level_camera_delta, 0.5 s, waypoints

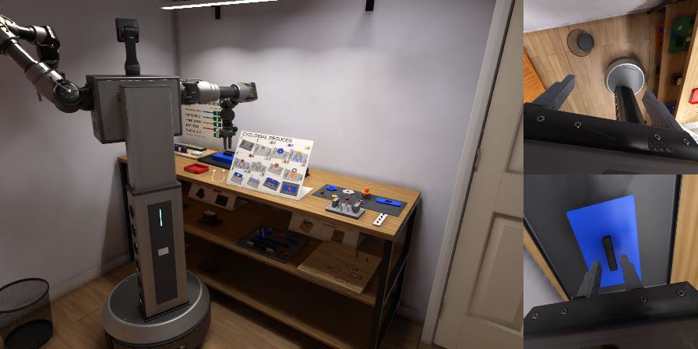R -208 545 2123, 0 100 0, -58 0 -81, 32. L -990 201 1655, 0 100 0, 82 0 57, 110. Base. Camera 639, 1 32 95, 100 -2 0

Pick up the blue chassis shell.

R501540502500501500500 L500500500 B500500500
